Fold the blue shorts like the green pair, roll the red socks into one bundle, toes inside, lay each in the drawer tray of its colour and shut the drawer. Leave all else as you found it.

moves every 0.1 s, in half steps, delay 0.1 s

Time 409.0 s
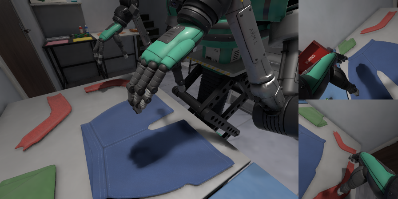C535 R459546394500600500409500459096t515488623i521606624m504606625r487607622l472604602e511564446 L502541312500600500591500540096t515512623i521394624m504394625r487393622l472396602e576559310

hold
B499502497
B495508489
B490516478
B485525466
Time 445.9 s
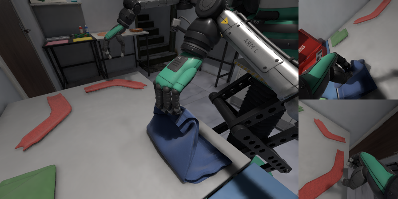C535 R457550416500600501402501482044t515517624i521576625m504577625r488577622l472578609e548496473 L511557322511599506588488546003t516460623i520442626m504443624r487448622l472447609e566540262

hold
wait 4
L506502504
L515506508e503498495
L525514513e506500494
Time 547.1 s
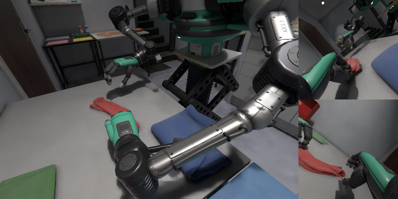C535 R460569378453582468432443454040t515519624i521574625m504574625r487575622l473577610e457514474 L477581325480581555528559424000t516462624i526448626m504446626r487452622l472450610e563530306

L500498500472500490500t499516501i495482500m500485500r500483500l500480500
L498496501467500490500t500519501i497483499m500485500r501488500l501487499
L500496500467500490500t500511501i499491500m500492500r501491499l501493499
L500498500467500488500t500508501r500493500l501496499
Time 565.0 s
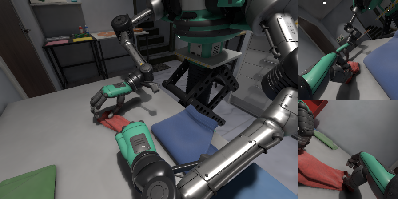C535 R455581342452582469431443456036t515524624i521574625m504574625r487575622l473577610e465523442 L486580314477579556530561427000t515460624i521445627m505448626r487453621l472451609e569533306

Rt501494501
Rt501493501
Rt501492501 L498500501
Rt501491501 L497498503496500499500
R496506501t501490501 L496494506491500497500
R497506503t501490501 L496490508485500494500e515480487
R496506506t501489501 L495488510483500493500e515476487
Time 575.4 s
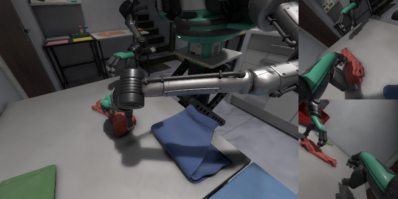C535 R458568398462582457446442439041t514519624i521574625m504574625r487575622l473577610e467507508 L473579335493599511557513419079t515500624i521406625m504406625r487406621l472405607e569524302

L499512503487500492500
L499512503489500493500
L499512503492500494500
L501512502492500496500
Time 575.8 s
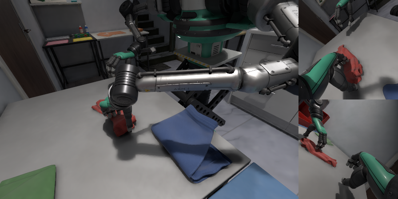C535 R459568398462582457446442439041t514519624i521574625m504574625r487575622l473577610e467507508 L472581335498600503558503418079t515500624i521406625m504406625r487406621l472405607e566524302

L500510500495500497500
L500504500497500499500
L500502500
hold
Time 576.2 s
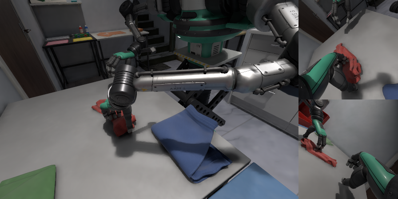C535 R459568398462582457446442439041t514519624i521574625m504574625r487575622l473577610e467507508 L473583335500600500558500418079t515500624i521406625m504406625r487406621l472405607e566524302

hold
Lt500494500i500506500m500506500r500506500l500503501
Lt500489500i500511500m500512500r500512500l500508502
Lt500488500i500512500m500512500r500512500l500509502
Lt500489500i500512500m500512500r500512500l500511501
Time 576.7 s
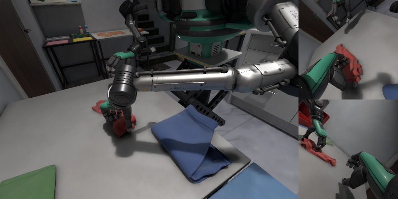C535 R459568398462582457446442439041t514519624i521574625m504574625r487575622l473577610e467507508 L472583335500600500558500418060t515490624i521416625m504416625r487416621l472412609e566524303

Lt500489500i500512500m500512500r500512500l500513500
Lt500490500i500512500m500512500r500512500l500512500
Lt500491500i500512500m500511500r500511500l500512500
Lt500491500i500505500m500504500r500505500l500505500
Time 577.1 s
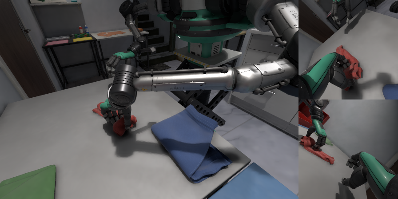C535 R459568398462582457446442439041t514519624i521574625m504574625r487575622l473577610e467507508 L472583335500600500558500418034t515479625i521430626m504430625r487431622l472428609e566524303

Lt500497500i500505500m500505500r500503500l500504500
Lt500496500m500503500
Lt500494498i500505499m500502499r500505500l500506500
Lt501481494i500510497m500505498r500505500l500506500
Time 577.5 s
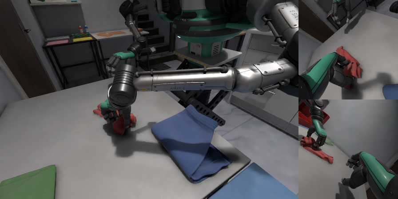C535 R459568398462582457446442439041t514519624i521574625m504574625r487575622l473577610e467507508 L472583335500600500558500418025t515473624i521434625m504434625r487435622l472433609e566524302

Lt502475492i499514496m500507498r500505500
Lt501483495i499510498m500505499
Lt501491497i500507498l500501500
Lt500495499i500506499r500502500l500502500
Lt500498500i500504499m501502500r500502500
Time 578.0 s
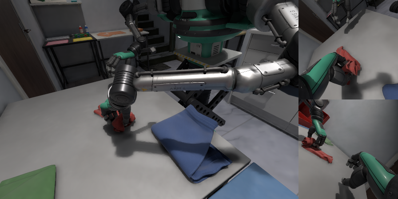C535 R459568398462582457446442439041t514519624i521574625m504574625r487575622l473577610e467507508 L472583335500600500558500418012t516464623i521438625m504437624r487441622l472439609e566524302

Lt499500500i500503499l500502500
Lt499500500r500502500l500502500
Lt499501500i500502500m500501500
Lt500501500i500501500
Lt500501500
Lt500501500
Li500500501
Lm500500501
Lt500496499i500502499m500501500
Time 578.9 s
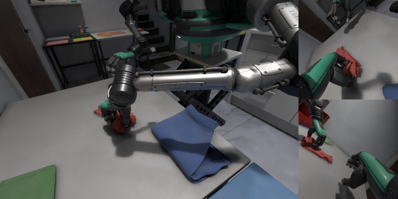C535 R459568398462582457446442439041t514519624i521574625m504574625r487575622l473577610e467507508 L472583335500600500558500418017t516469623i521439626m504437625r487442622l472441609e566524303

Lt501485496i500507497m500504499
Lt502475491i499513495m500507497
Lt503472488i499515494m500508497
Lr500501500l500501500
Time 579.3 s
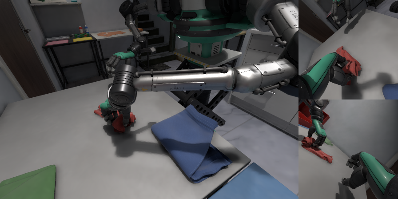C535 R459568398462582457446442439041t514519624i521574625m504574625r487575622l473577610e467507508 L472583335500600500558500418009t516463622i521440625m504439624r487442622l472441609e566524303

Li500516494
Lt503475489m501507497r500502500l500501500
Li499517494m501508497l500501500
Ll500501500
Lt502474488r500501500l500502500
Li499518493m500509497r500501500
hold
Lr500501500
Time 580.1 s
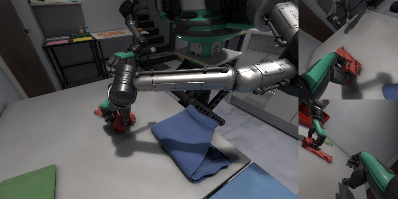C535 R459568398462582457446442439041t514519624i521574625m504574625r487575622l473577610e467507508 L472583335500600500558500418007t517462623i522440625m504440625r487445622l472444609e566524302

hold
Lr500501500l500501500
L500498500
L500492500503500501500
L501484502503500503500t502475489i497518494
L501476502506500504500
L499470503506500504500r500501500
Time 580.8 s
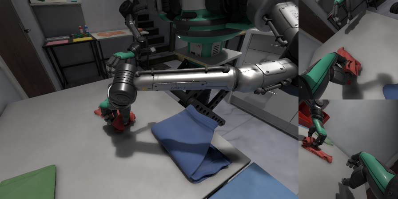C535 R458568398462582457446442439041t514519624i521574625m504574625r487575622l473577610e467507508 L472581335499600501558502418007t517462623i521439626m504441625r487446622l472445609e567523302

L497466503508500504500t502477490r500502500l500501500
L497462503510500505500t502478491i500517494m500508497
L497462503511500507500t502480492
L497462505511500509500i500516494
